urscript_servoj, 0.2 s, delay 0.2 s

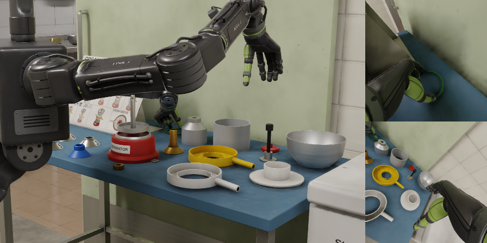R joints 102 50 -74 80 93 -79 2, 570 -264 307, -1 -1 -100, 87 50 -1, 96, tips 15 -12 123, 21 106 124, 4 106 125, -13 107 122, -28 104 102. L joints 69 33 -76 56 29 -84 137, 665 405 19, 47 7 -88, 16 -99 0, 46, tips 15 -5 125, 15 -89 127, 6 -44 65, -9 -41 58, -21 -41 52. Torso joints 327. Base. Camera -269 -1488 524, 44 87 -22, 89 -45 1
servoj([1.7830, 0.8741, -1.2962, 1.3991, 1.6157, -1.3861, 0.0325]) # right
rq_move(0) # right
set_thumb([0.015, -0.012, 0.123]) # right
set_index([0.021, 0.106, 0.124]) # right
set_middle([0.004, 0.106, 0.125]) # right
set_ring([-0.013, 0.107, 0.122]) # right
set_little([-0.028, 0.104, 0.102]) # right
servoj([1.2052, 0.5781, -1.3226, 0.9812, 0.4994, -1.4650, 2.3865]) # left
rq_move(132) # left
set_thumb([0.015, -0.005, 0.125]) # left
set_index([0.015, -0.089, 0.127]) # left
set_middle([0.006, -0.044, 0.065]) # left
set_ring([-0.009, -0.041, 0.058]) # left
set_little([-0.021, -0.041, 0.052]) # left
set_torso([0.327])
set_base([0.000, 0.000, 0.0000])

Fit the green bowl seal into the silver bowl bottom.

servoj([1.7815, 0.8768, -1.2964, 1.4040, 1.6150, -1.3841, 0.0344]) # right
servoj([1.2382, 0.7463, -1.3190, 1.3095, 0.5405, -1.5087, 2.3038]) # left
rq_move(171) # left
set_thumb([0.015, -0.011, 0.126]) # left
set_index([0.015, -0.083, 0.127]) # left
set_middle([0.006, -0.044, 0.063]) # left
set_ring([-0.010, -0.042, 0.056]) # left
set_little([-0.021, -0.041, 0.051]) # left
set_torso([0.328])
set_base([0.000, 0.000, 0.0001])
